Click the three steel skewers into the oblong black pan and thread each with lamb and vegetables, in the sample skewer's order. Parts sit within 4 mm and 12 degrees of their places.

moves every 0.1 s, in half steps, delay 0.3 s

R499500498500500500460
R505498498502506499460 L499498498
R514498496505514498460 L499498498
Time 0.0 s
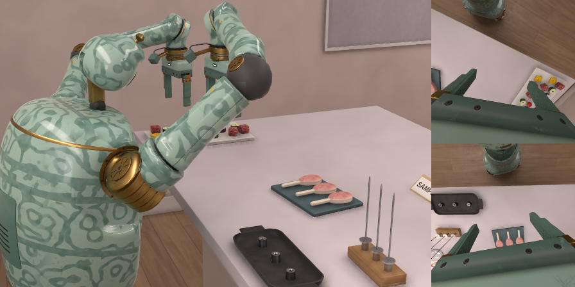C518 R507611651500600500450500586110e519574582 L473630744499600500449500586110e405597752

R524496496509526496460
R534496494514536496500
R544496492518544496500
R551496491521550497500
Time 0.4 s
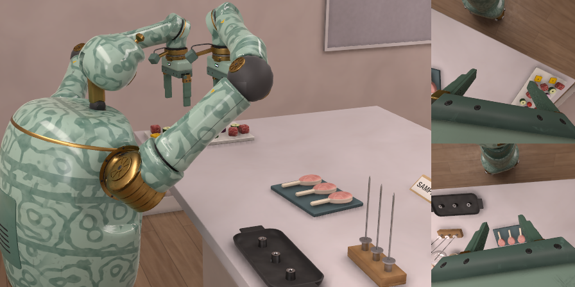C518 R509611651501600502456498590049e519574581 L473630744499600500449500586110e405597752

R553496492524554500500
R553496492526554504500
R552498490525552507500
R552498490524552509500
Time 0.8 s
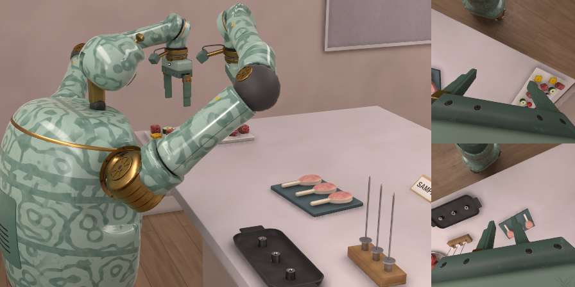C518 R519610649505599514488486598034e522577574 L473630744499600500449500586110e405597752

R552498490525552513500
R552498490527550517500
R552498490528548518500
R551500491527548521500
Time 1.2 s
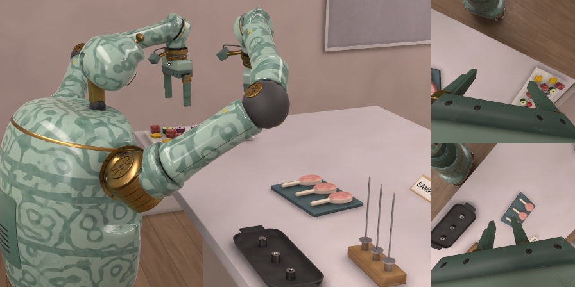C518 R530610648508595529527469591034e526583565 L473630744499600500449500586110e405597752

R551500491526546524500
R551500491525546528500
R551500491524544531500
R551502491523542533500
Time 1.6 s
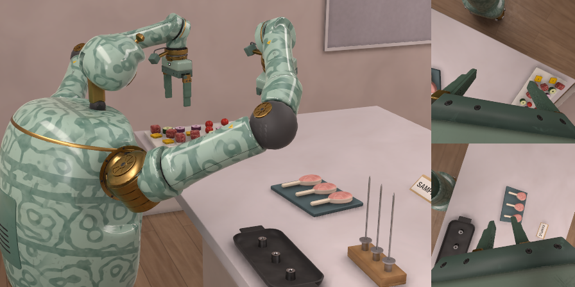C518 R541610646508589545561460568034e529592557 L473630744499600500449500586110e405597752

R548502490522540536500
R550504489523538538500
R546502491520534537500
R542504492516530537500
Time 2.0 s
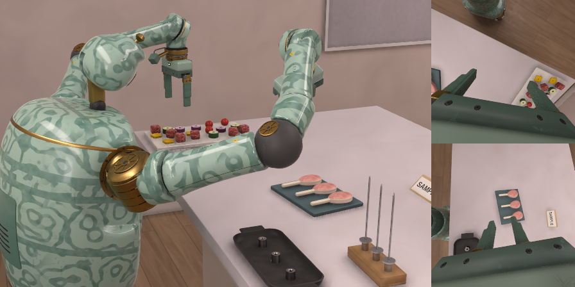C518 R553611644504582558587469538034e531599552 L473630744499600500449500586110e405597752

R534502494514524531500
R525502493510518524500
R515500495506510515500
R505500498502504505500
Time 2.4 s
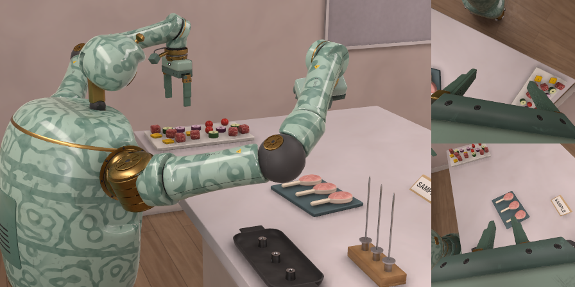C518 R562612642498574568599492512034e532606550 L473630744499600500449500586110e405597752

hold
hold
hold
hold
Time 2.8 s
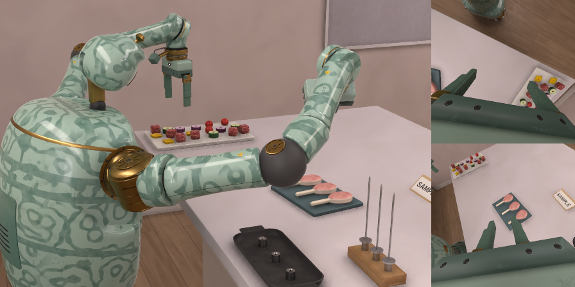C518 R565612642496570571600500505034e533608549 L473630744499600500449500586110e405597752

hold
R497496499
hold
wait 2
B500499499
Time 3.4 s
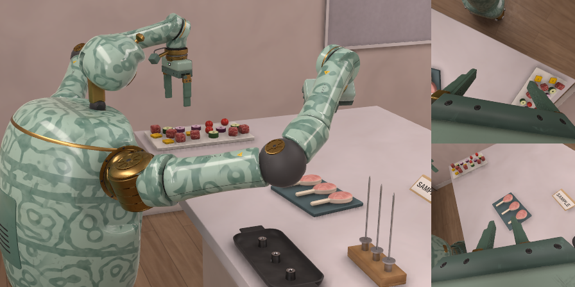C518 R565612641496571571600500505034e533608549 L473630744499600500449500586110e405597752

B497495496
B493487489
B488478482
B483470475
B479464470
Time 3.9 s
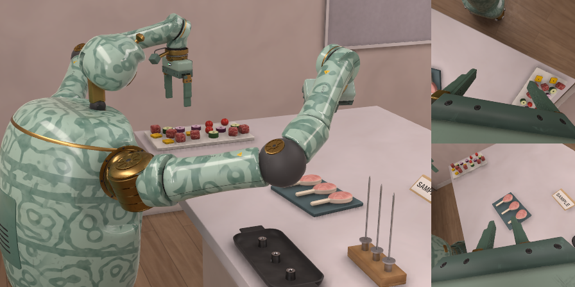C518 R565612641497571571600500505034e532608548 L474631744499600499449500586110e405597751

B477460466
B475457463
B475456463
B476457464
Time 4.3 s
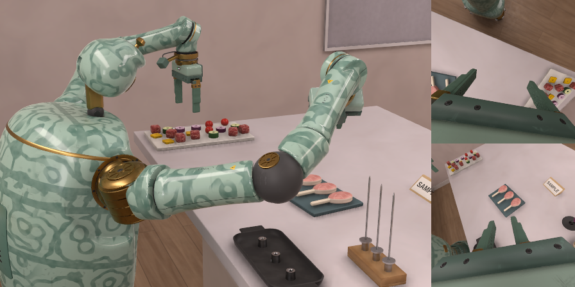C518 R567612616501571571600500498034e527608526 L482630725499600500455500590110e415597738

B478460467
B480466471
B484472476
B489479482
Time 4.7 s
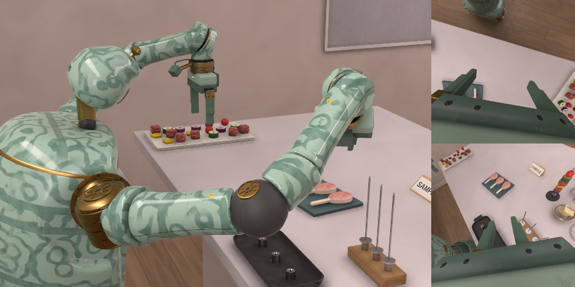C518 R566612577509570570599500487034e517608493 L493630695499600500465500594110e428597715

B494488490
hold
hold
hold
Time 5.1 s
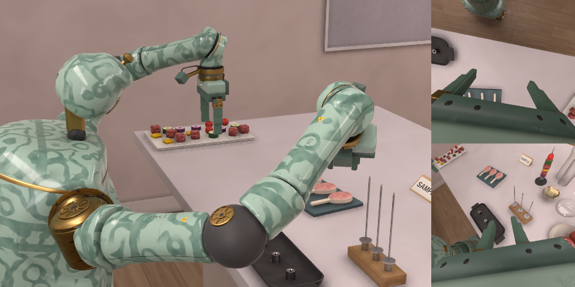C518 R562611552514570570598500480034e508608471 L499630675499600500472500596110e435597699

hold
hold
hold
hold
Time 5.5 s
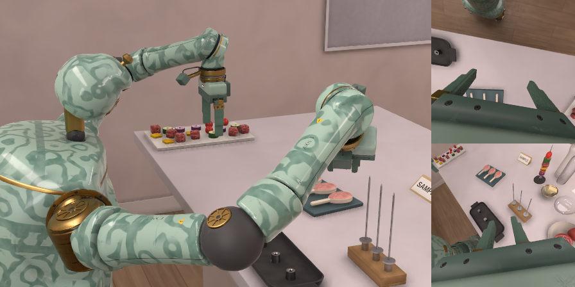C518 R562612551515571569598500480034e507608470 L499630674499600500473500596110e435597698

hold
hold
R512518501
R526542504
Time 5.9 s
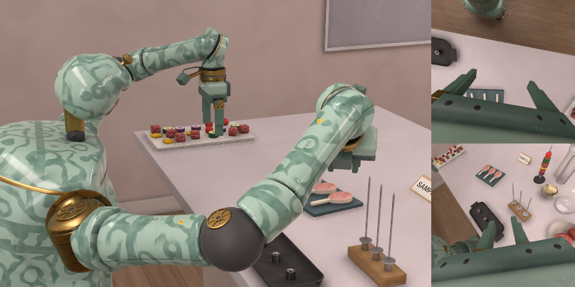C518 R562612551515571569598500479034e507608470 L499630674499600500473500596110e436597698

R540568507
R551582506
R555590506500502500500
R556592508
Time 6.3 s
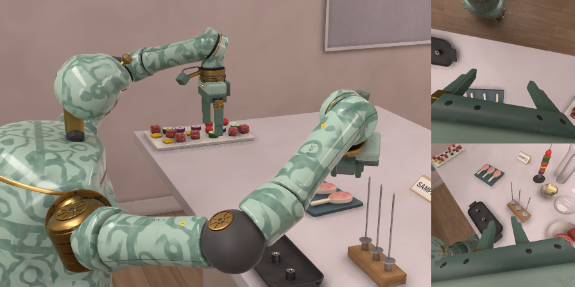C518 R565616551515571569598500480034e508609470 L499630674499600500473500596110e435597698

R556592508
R556592508
R554592514
R549588522
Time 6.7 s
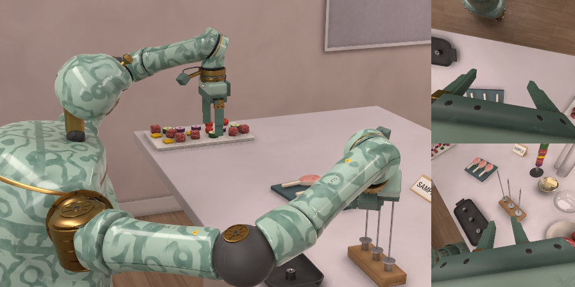C518 R576634552515571569598500479034e512617474 L499630674499600500473500596110e436597698

R535568530500502500500
R521546532
R508522523
hold
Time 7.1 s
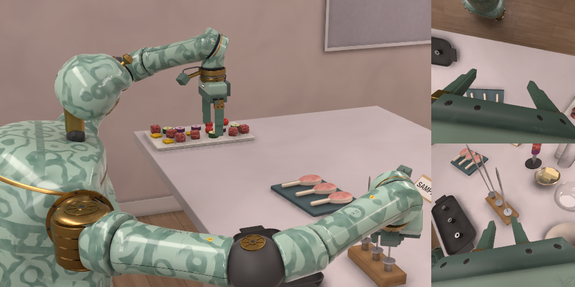C518 R587654555515571569598500479034e517625482 L500630674499600500473500596110e435597698

hold
hold
R502508510
R505518522
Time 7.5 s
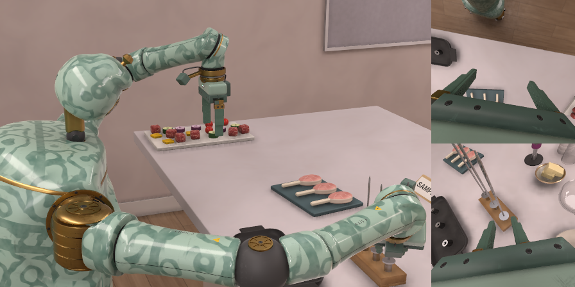C518 R590661560515571569598501478034e519628488 L499630674499600500473500596110e436597698

R507524532
R508524538499502498500
R507520536
R506514528
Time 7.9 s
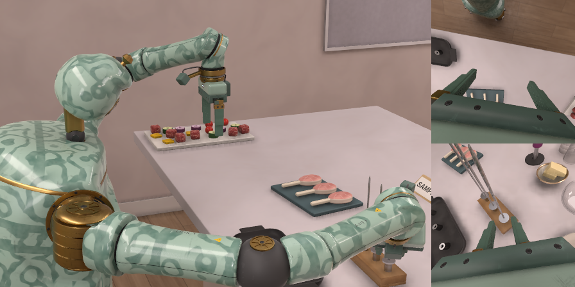C518 R591663563515571569598501478034e519629489 L499630674499600500473500596110e435597698

R505508515
hold
hold
hold
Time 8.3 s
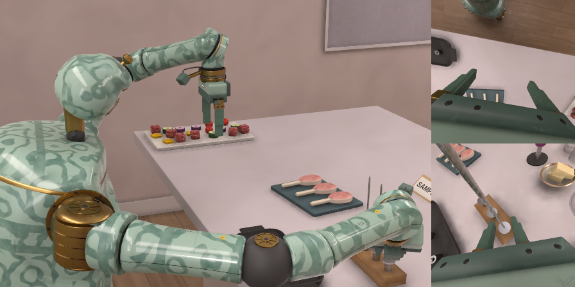C518 R593667570516571569597500478034e521631496 L499630674499600500473500596110e436597698

R497498499502500499466
hold
R499498498500500500500
hold
R498484501
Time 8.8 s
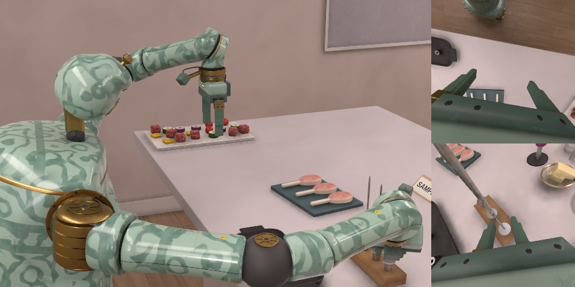C518 R593668570516571569597500478022e521632496 L499630674499600500473500596110e436597698

R498462501
R485444506
R463436516500504500500
R438450529500508500500
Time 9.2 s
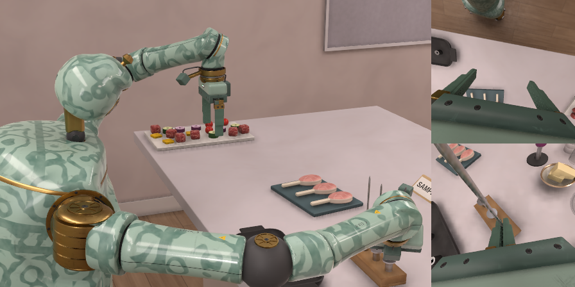C518 R593667570516571569597500478003e521631496 L500630674499600500473500596110e436597698

R415474541500508500500
R402496550500510500500
R398500551501510502500
R398500551503510501500e493486484
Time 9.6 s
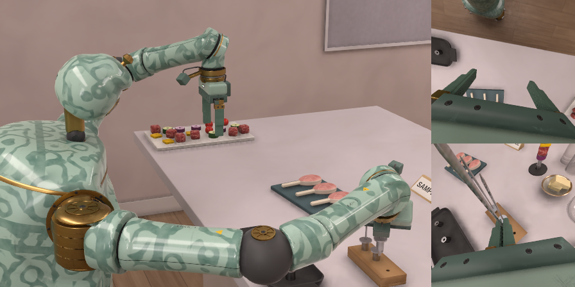C518 R586655574519571568597499474003e520626491 L500630674499600500473500596110e436597698

R400500550501510502500
R400502550501510502500
R400502550501512502500
R398502551501512502500
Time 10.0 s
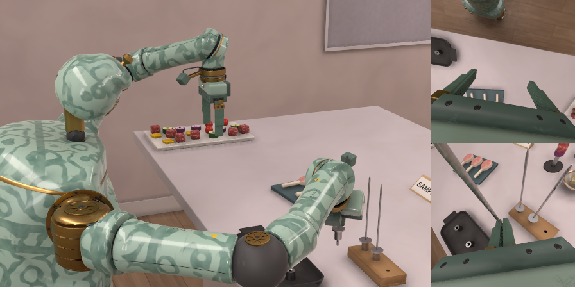C518 R565655584524570567594499467003e517624484 L500630674499600500473500596110e436597698

R398504551500510500500
R400506550500508500500
R400510550501506502500
R413512545501504502500
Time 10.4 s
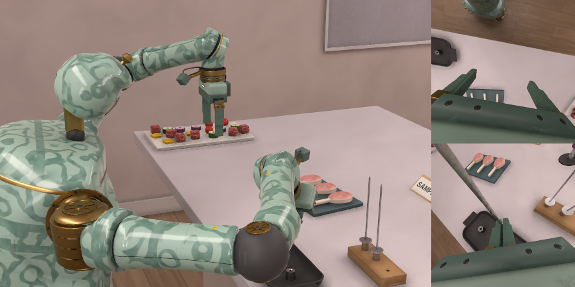C518 R544655595529570565591500459003e518622488 L500630674499600500473500596110e435597698

R430512535
R455508522
R478504510
hold
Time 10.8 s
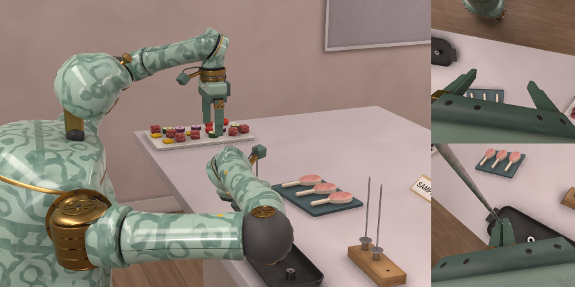C518 R524658606532570563589500455003e521620500 L499630674499600500473500596110e435597698

hold
hold
R518500501
R537502504
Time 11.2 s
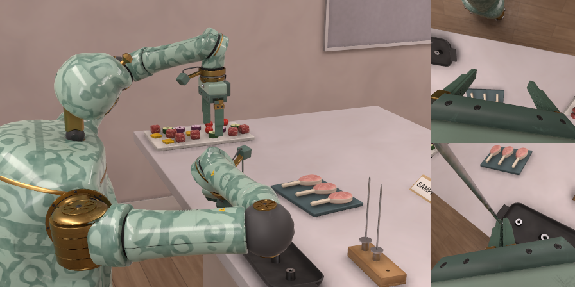C518 R518659608532570563589500455003e522620504 L499630674499600500473500596110e435597698

R550504504
R553506505e500504496
R536514502
R515520500
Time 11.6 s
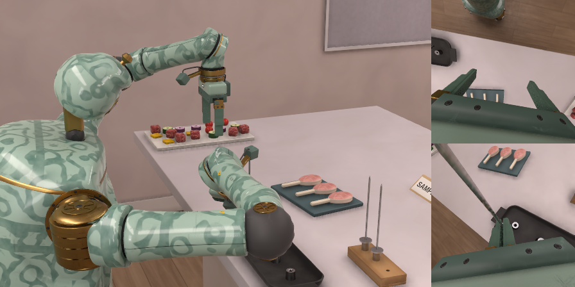C518 R523659609532571563589500455003e522621504 L499630674499600500473500596110e435597698

R502522499
R500520500
R497512499
hold
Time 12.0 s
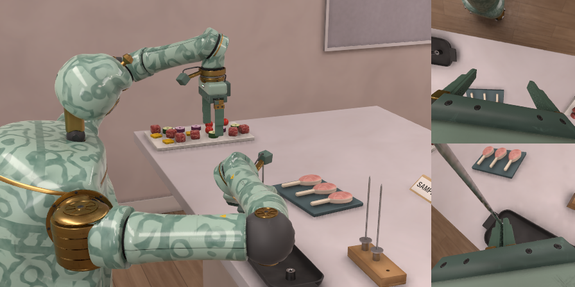C518 R530663610532570563589500455003e522623503 L499630674499600500473500596110e435597698

hold
R500498500
R500500500
R500510500
R499520498
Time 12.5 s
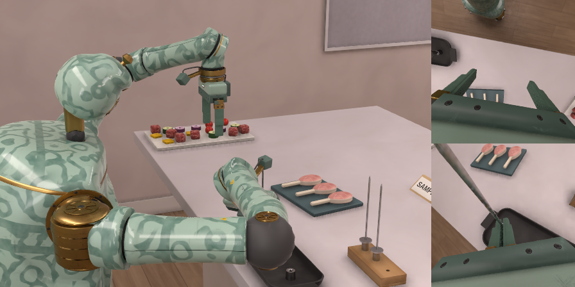C518 R529665610532570563589500455003e522625503 L499630674499600500473500596110e436597698

R497524499
R497524499
R500526500
hold
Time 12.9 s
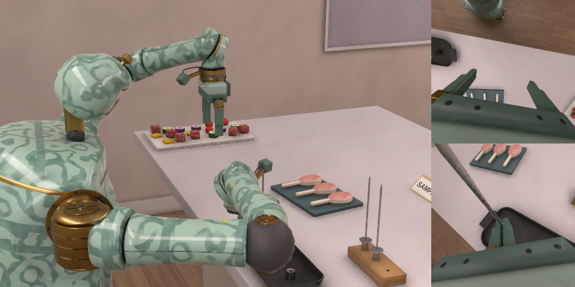C518 R530667610532570564589500455003e522626503 L499630674499600500473500596110e436597698

hold
R498518501
R498510501
R498502501
R498496501
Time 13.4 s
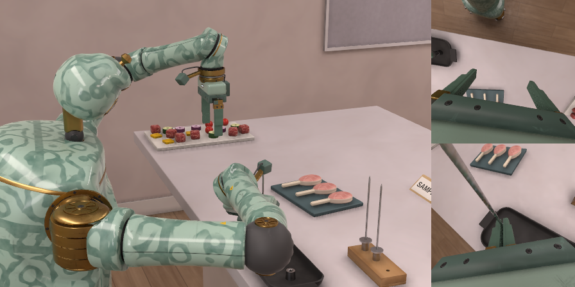C518 R530667610533569564589500455003e522627502 L499630673499600500473500596110e436597698

R498494501
hold
hold
R498498501500500500500
hold
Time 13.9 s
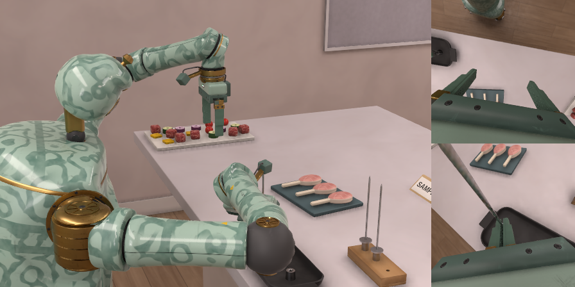C518 R530667610532570564589500455003e522627503 L500630674499600500473500596110e436597698

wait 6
R498498501500500500531
hold
hold
R499500498
R498498495
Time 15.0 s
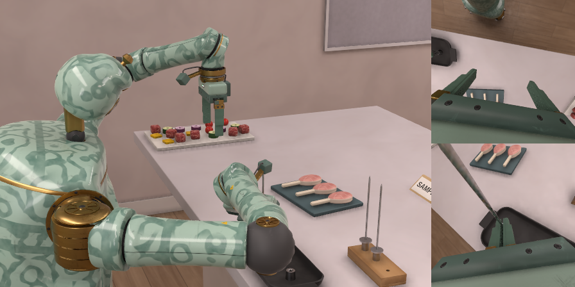C518 R530667610532570564589500455005e522627503 L500630674499600500473500596110e436597698

R491486480498500501500
R484472463
R483460442
R495460428498498501500
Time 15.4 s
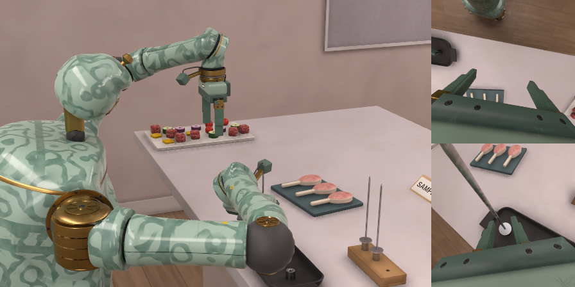C518 R529667609532570564589500455034e522627502 L499630674499600500473500596110e435597698

R531470432498494501500
R568486442500490500500
R590496452500490500500
R593498457500490500500
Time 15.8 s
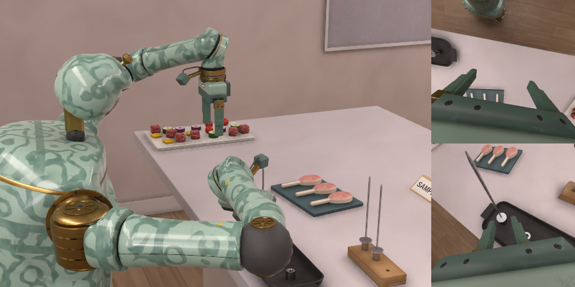C518 R527660598532570564589500455034e520623492 L499630674499600500473500596110e435597698

R592498460500490500500
R593500457500488500500
R595500457500488500500
R593500457499490498500
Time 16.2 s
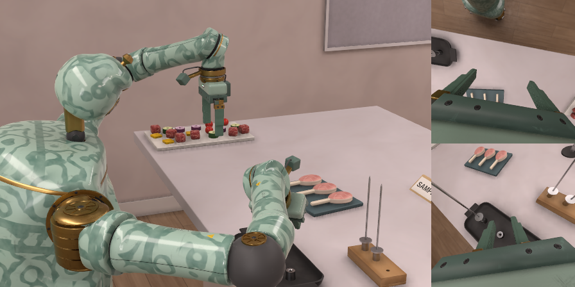C518 R544658588527571566592500462034e516624480 L500630674499600500473500596110e435597698

R592500460499490498500
R591500463499490498500
R592504466499490498500
R586512478499490498500
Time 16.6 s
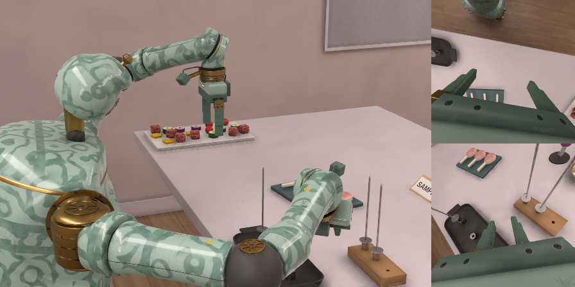C518 R564659579521571567595500469034e515626479 L500630674499600500473500596110e435597698

R562520501
R533522521
R512514517499500498500
R502504505
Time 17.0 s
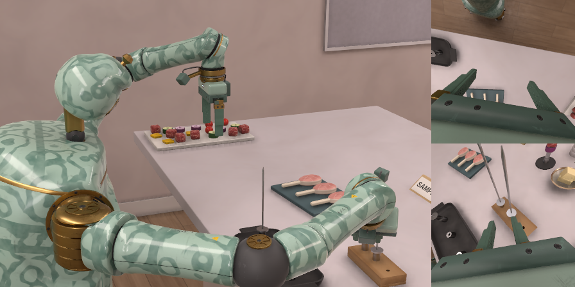C518 R583660572516571569597500477034e519627488 L499630674499600500473500596110e435597698

hold
hold
R502508514
R506516528
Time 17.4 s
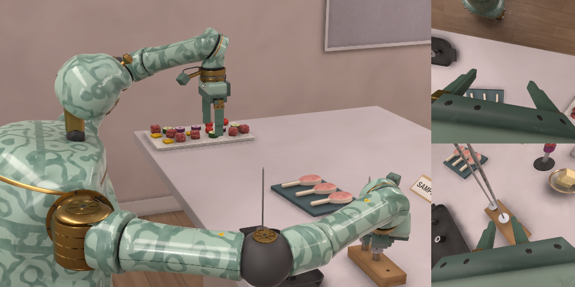C518 R587663575515571569598500478034e520629494 L499630674499600500473500596110e436597698

R507520536
R508518534
R504510520
hold
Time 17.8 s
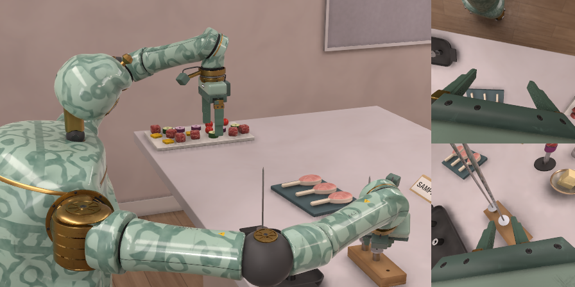C518 R588665577516571569598500478034e521629497 L499630674499600500473500596110e435597698

hold
R498498501500500500466
hold
hold
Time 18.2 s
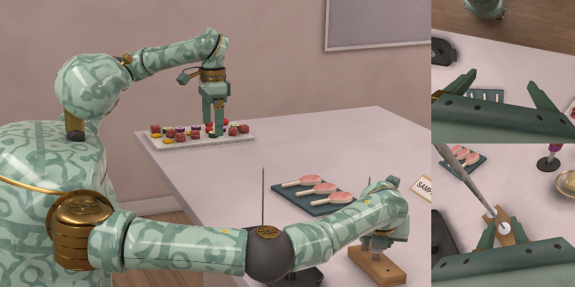C518 R589668582516571569598500478034e522631502 L499630674499600500473500596110e436597698

hold
R499494498
R499476498
R496456500
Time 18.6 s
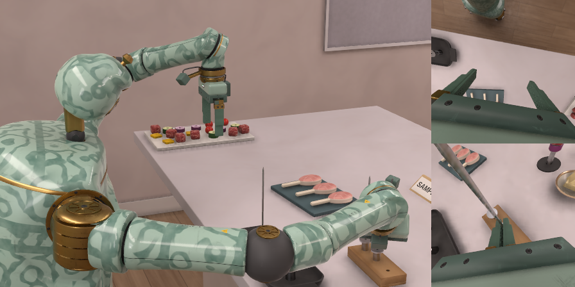C518 R589668582516571569598500478003e522631502 L499630674499600500473500596110e436597698

R477440501500502500500
R456440504500506500500
R428460505500510500500
R406484509500512500500e481482432
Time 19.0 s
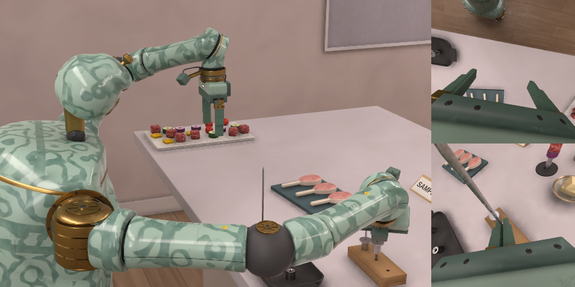C518 R589662582516571569597500478003e522628501 L500630674499600500473500596110e436597698

R396500511503514501500e478486435
R394502511501514502500
R394504511501514502500
R396502511500514500500
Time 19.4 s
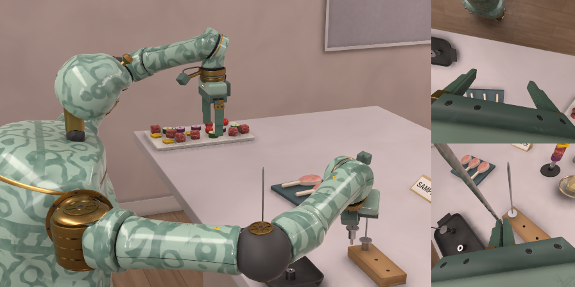C518 R573655584522571567595499470003e519623490 L500630674499600500473500596110e436597698

R396504511500512500500
R395506513501510502500
R395510513499508503500
R400512511499506503500
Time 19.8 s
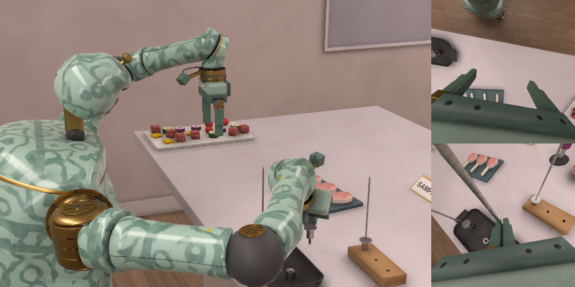C518 R551655586529570565592499460003e516620481 L499630674499600500473500596110e435597698

R419512509
R440512507
R467506504500500500500
hold
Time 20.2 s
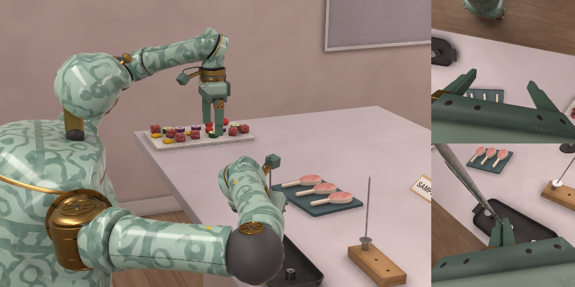C518 R530657589532570563589500455003e516619481 L499630674499600500473500596110e435597698

hold
hold
R518502501e500498500
R536504502e499498498
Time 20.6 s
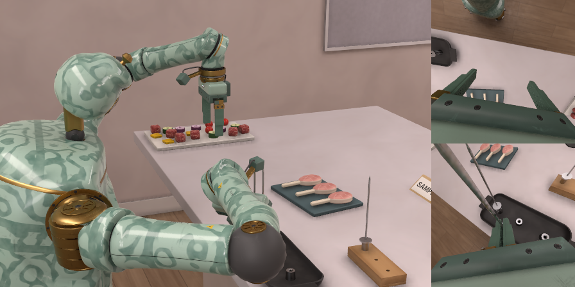C518 R524659589532570563589500455003e516620483 L499630674499600500473500596110e435597698

R552504504
R554506503
R536514502
R515520500
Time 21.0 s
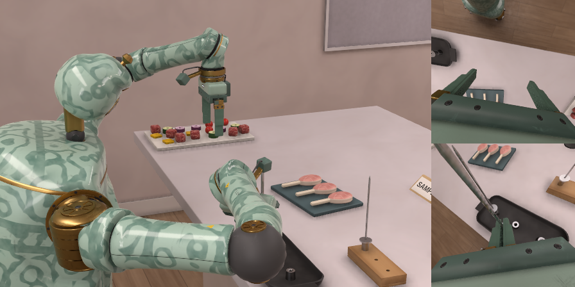C518 R529659590532571563589500455003e516620483 L500630674499600500473500596110e435597698

R502522499
R497520499
R497512499
hold
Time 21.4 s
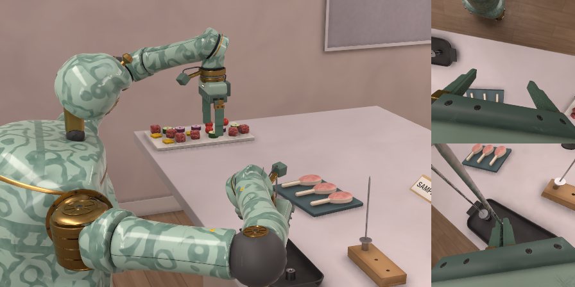C518 R536663590532571563589500455003e517622483 L500630674499600500473500596110e435597698

hold
hold
R498508501
R498518501
R497524499
